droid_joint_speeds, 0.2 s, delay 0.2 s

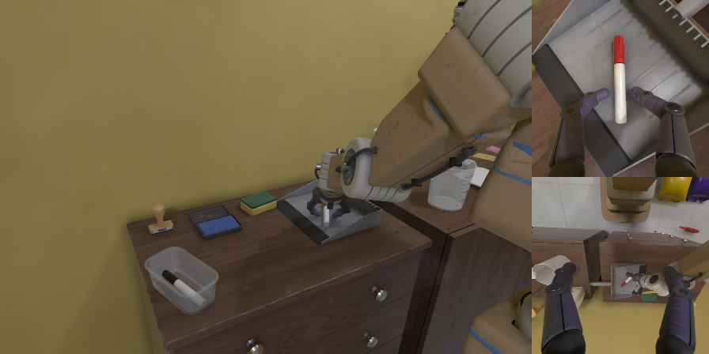R joints 130 0 -101 103 -69 36 106, 305 -46 1173, 0 0 -100, 0 100 0, 126, tips 0 -74 146, 0 74 147. L joints 39 -10 -24 34 -15 -38 94, 553 31 821, 46 -32 -83, -59 -81 -1, 30, tips 0 23 146, 0 -23 146. Torso joints 614. Camera -125 592 1333, 80 -43 -42, -47 -88 1

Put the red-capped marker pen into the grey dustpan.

[0.00, 0.00, 0.00, 0.00, 0.00, 0.00, 0.00, 0.00, 0.000, 0.000, 0.000, 0.000, 0.000, 0.000, -0.39, 0.20, 0.19, 1.41, -0.46, -0.97, 0.34, 0.53, 0.000, 0.000, 0.000, 0.000, 0.000, 0.000, 0.000]
